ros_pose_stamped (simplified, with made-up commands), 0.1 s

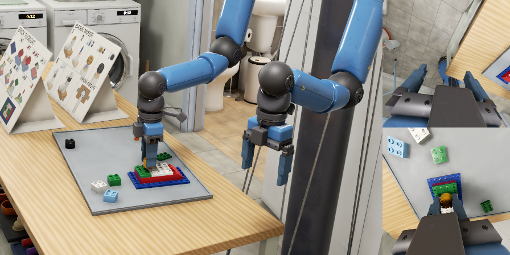R 486 -181 74, 0 0 -100, -40 -92 0, 30. L 496 230 206, 0 0 -100, 0 -100 0, 94. Base. Camera 1514 973 808, -67 -65 -38, -71 70 7
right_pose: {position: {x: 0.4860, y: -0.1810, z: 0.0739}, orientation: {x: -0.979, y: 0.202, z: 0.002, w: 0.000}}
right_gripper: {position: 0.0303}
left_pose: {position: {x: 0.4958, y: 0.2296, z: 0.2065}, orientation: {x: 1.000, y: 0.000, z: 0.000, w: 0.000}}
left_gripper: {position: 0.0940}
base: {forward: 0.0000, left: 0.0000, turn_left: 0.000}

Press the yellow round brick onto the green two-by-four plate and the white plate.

right_pose: {position: {x: 0.4864, y: -0.1812, z: 0.0728}, orientation: {x: -0.979, y: 0.202, z: 0.002, w: 0.000}}
right_gripper: {position: 0.0199}
left_pose: {position: {x: 0.4955, y: 0.2294, z: 0.2066}, orientation: {x: 1.000, y: 0.000, z: 0.000, w: 0.000}}
base: {forward: 0.0002, left: 0.0000, turn_left: 0.000}
